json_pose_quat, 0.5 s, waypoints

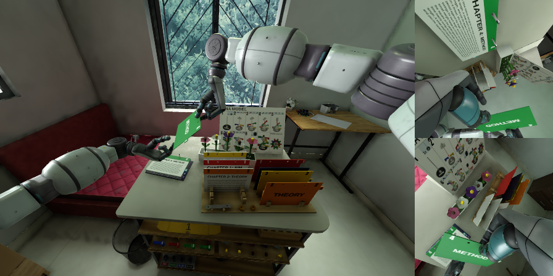R 793 30 337, -7 72 -69, -19 -69 -70, 0, tips 21 50 152, 25 66 155, 8 56 79. L 785 176 209, 2 -82 57, 21 56 80, 7, tips 21 -39 154, 24 -78 155, 8 -54 93. Base. Head 0 32. Camera 243 0 572, 85 0 -53, 0 -100 0
{"right": {"position": [0.793, 0.030, 0.337], "rotation": [0.385, -0.917, 0.074, 0.067], "gripper": 0.000, "thumb": [0.021, 0.050, 0.152], "index": [0.025, 0.066, 0.155], "middle": [0.008, 0.056, 0.079]}, "left": {"position": [0.785, 0.176, 0.209], "rotation": [0.883, 0.458, 0.058, -0.088], "gripper": 0.007, "thumb": [0.021, -0.039, 0.154], "index": [0.024, -0.078, 0.155], "middle": [0.008, -0.054, 0.093]}, "base": [0.000, 0.000, 0.000], "head": [-0.001, 0.559]}

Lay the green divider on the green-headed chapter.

{"right": {"rotation": [0.386, -0.917, 0.074, 0.067], "thumb": [0.023, 0.062, 0.149], "index": [0.027, 0.052, 0.150]}, "left": {"position": [0.787, 0.165, 0.223], "rotation": [0.878, 0.469, 0.053, -0.084], "index": [0.024, -0.077, 0.155]}, "head": [-0.002, 0.562]}
